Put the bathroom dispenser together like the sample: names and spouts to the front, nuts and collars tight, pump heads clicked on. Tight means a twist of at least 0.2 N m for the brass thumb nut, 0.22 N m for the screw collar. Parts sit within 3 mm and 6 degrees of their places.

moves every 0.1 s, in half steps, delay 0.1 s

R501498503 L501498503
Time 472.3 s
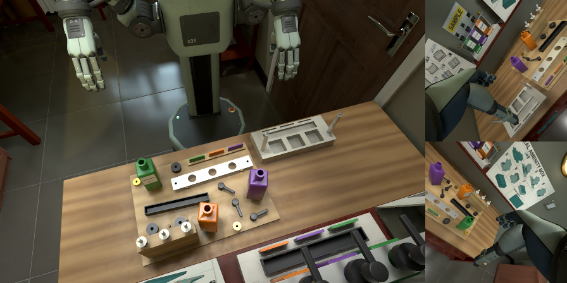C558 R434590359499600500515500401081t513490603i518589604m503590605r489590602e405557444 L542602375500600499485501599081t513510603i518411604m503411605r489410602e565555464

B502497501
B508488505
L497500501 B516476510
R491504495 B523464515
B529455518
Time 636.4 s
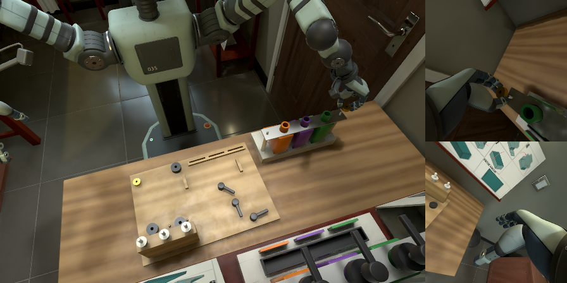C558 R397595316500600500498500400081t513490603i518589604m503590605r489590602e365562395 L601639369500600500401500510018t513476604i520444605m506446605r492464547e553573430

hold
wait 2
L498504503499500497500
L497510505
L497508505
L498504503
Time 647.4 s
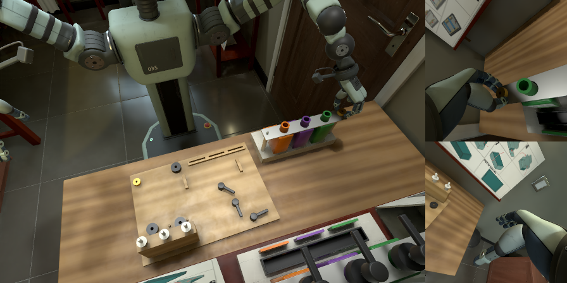C558 R398594317500600500498500400081t513490603i518589604m503590605r489590602e365562395 L601645369500600501437499577019t514476604i520443605m505445605r492466553e564583450

L498498499500616500500t499492498r500500498
L497498501498614499500t500491498m500504499r500500498
L499498502498616499500t500490498r500500498
L499498502500616500500t500491498i499504499m500503499r500500498
L499498502500616500500t500497499i500502499m500501499r500499500
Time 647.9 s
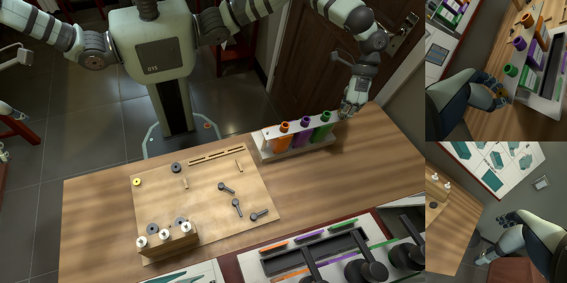C558 R397595317500600500498500400081t513490603i518589604m503590605r489590602e365562395 L601645369501600500544499590018t513476604i520445605m505446605r492466550e566587442

L497498501500612500500t499501500i500501500m500500499r500500501
L496500502502578501500t499501500i500501500
L497500505502534501500t499501500i499500500m500499500
L497498505t499501500
Lt499503500i500498500m500497501
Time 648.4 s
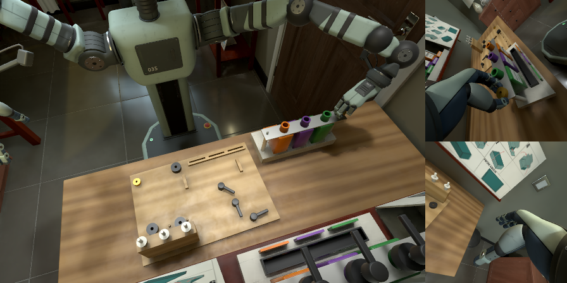C558 R398595316500600500498500400081t513490603i518589604m503590605r489590602e365562395 L601645369501600500585499553022t513478604i520443606m505444605r492466551e565594426

Lt500506500i500494499m500493500r500500501
Lm500492500r500500503
Lt500504500i500496500m500494500r500500503
Lm500498500r500500503
L496498502500476500500
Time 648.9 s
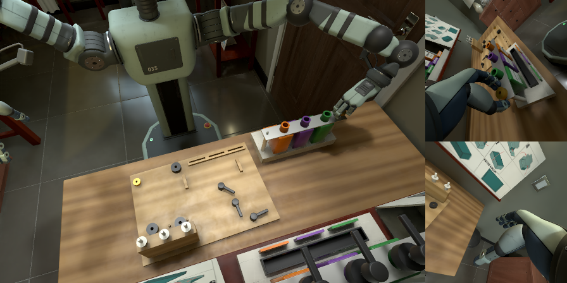C558 R398595316500600500498500400081t513490603i518589604m503590605r489590602e365562395 L601645369501600500585499553035t513484604i520437605m505436605r492466554e565594425

L497498501498432499500
L496496502498398499500
L497496505500386500500e510480609
L496496502500386500500
L497498501501388498500
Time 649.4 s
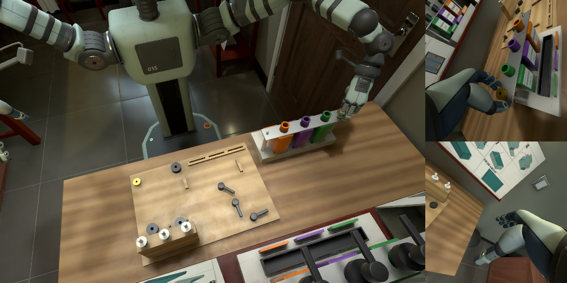C558 R397595317500600500498500400081t513490603i518589604m503590605r489590602e365562395 L601645369500600500518500598035t513484604i520437605m505436605r492466555e567588449

L498498499501386498500
L498498499501384498500
L498496499499386497500t500496500i500503500m500503500
L499498502499386497500t500495500i500507500m500506500e475456436
L499498502498386499500t500495500i500505500m500509500
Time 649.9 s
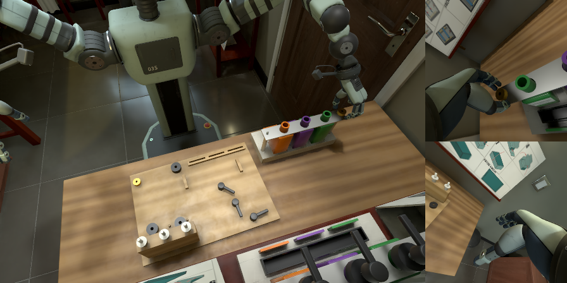C558 R397595317500600500498500400081t513490603i518589604m503590605r489590602e365562395 L601645369500600501425500566030t513482604i520440605m505439605r492466555e564583449

L498498499500384500500t500496500i500505500m500504500
L497498498500434500500t500496500i500505500m500505500
L497498498498522499500t500501500i500502500m500501500
L501498506499588502500t500497499i500501499m500502499
L502498508499612502500t500493498i500502499m500504498r500500498
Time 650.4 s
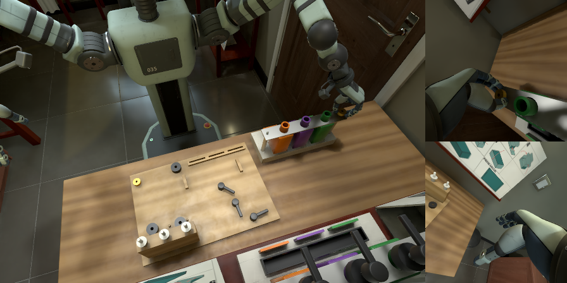C558 R397595316500600500498500400081t513490603i518589604m503590605r489590602e365562395 L600645369500600501413499549021t513479604i520445605m505444605r492466555e562580444

L499500504500614500500
L498500499498616499500i499505499r500500497
L498498499500616500500t500493498i499506498m500504499
L499498502500616500500t500492498r500500498
L499498502498616499500t500491498i499506499r500500498
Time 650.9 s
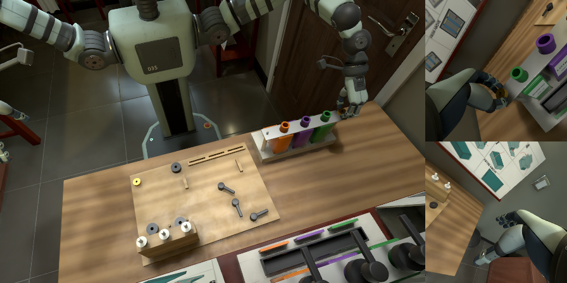C558 R398595317500600500498500400081t513490603i518589604m503590605r489590602e365562395 L601645369500600501488499599019t513477604i520445605m505446604r492466552e567587454

L499498502498614499500r500500498
L499498502500614500500t500495499i500503499m500502499r500500499
L500498500500616500500t500501500i500500499m500500499r500500501
L499500502500568500500m500499500
L496500502500478500500t499501500i500500499
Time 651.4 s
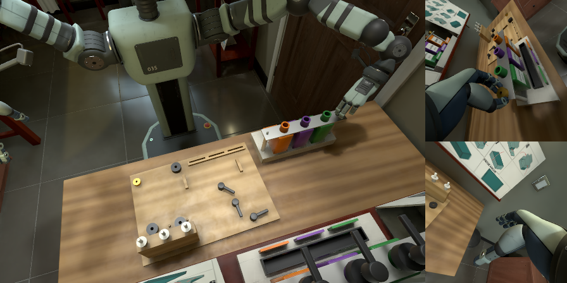C558 R397595316500600500498500400081t513490603i518589604m503590605r489590602e365562395 L601645369502600499577499563020t514477604i520443605m505446604r492466551e565590431

L497496505500410500500t499501500m500498500
L495496508500388500500t499501500i500499500m500498500
L495498504500384500500t500505500i500495501m500495500e510502598
L497498498500384500500i500494501m500493501r500500502
L499498497501386498500r500500503
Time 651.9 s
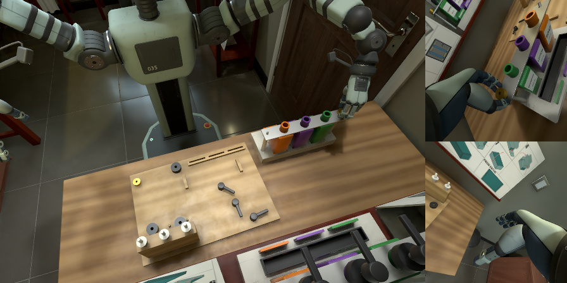C558 R397595317500600500498500400081t513490603i518589604m503590605r489590602e365562395 L601645369500600500497500600029t513482604i520439605m505440605r492466552e567588453

L498498499501386498500t500503500r500500503
L497496501499384497500t500496500i500504500m500504500r500500503
L499496502499386497500i500505500
L500496500498386499500i500505500m500505500e464454405
L498498499500384500500t500497500i500505500m500505500
